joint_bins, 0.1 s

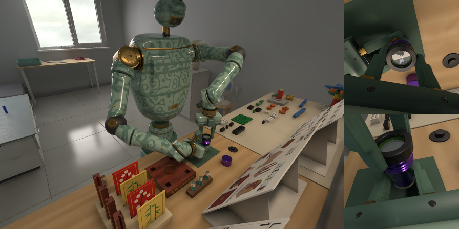R joints 33 32 -49 83 -86 65 -105, 433 -46 26, -4 93 -37, 100 4 0, 37. L joints 103 -2 -121 87 -101 70 -145, 431 -42 81, 1 0 -100, 52 85 0, 48. Torso joints 319. Base. Camera 824 -609 533, -67 59 -45, 66 76 1

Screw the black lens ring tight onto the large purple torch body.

128 128 128 128 128 128 128 63 128 128 128 128 128 128 128 87 128 128 128 128
